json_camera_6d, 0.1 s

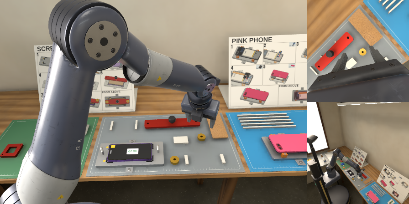R 166 68 760, 19 56 81, 90 23 -37, 70. Base. Camera 596, -4 -80 -60
{"arm": {"position": [0.166, 0.068, 0.760], "rotation": [0.388, -0.799, 0.460, 0.902, 0.227, -0.367], "gripper": 0.070}, "base": [0.000, 0.000, 0.000]}

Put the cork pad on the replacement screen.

{"arm": {"position": [0.203, 0.060, 0.769], "rotation": [0.246, -0.844, 0.477, 0.958, 0.137, -0.252], "gripper": 0.070}, "base": [0.000, 0.000, 0.000]}
